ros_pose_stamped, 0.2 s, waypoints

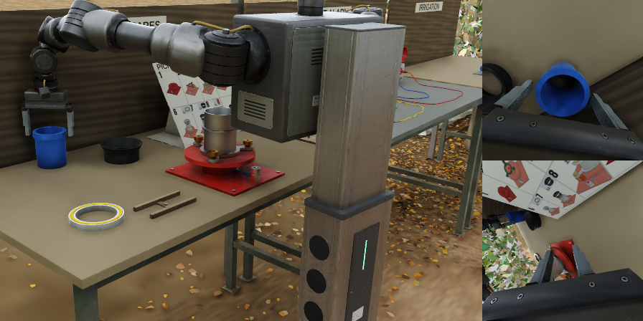R 479 -206 190, 10 70 -71, -10 -70 -71, 38. L 668 397 103, 1 0 -100, 64 77 0, 110. Base. Camera -836 1057 565, 68 -65 -33, -68 -73 3
right_pose: {position: {x: 0.4788, y: -0.2065, z: 0.1896}, orientation: {x: -0.922, y: 0.065, z: -0.029, w: 0.380}}
right_gripper: {position: 0.0376}
left_pose: {position: {x: 0.6680, y: 0.3969, z: 0.1029}, orientation: {x: 0.339, y: 0.941, z: 0.002, w: 0.002}}
left_gripper: {position: 0.1100}
base: {forward: 0.0000, left: 0.0000, turn_left: 0.000}

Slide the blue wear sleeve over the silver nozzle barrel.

right_pose: {position: {x: 0.4792, y: -0.2066, z: 0.1893}, orientation: {x: -0.922, y: 0.065, z: -0.029, w: 0.380}}
left_pose: {position: {x: 0.6686, y: 0.3962, z: 0.1026}, orientation: {x: 0.339, y: 0.941, z: 0.002, w: 0.002}}
left_gripper: {position: 0.1030}
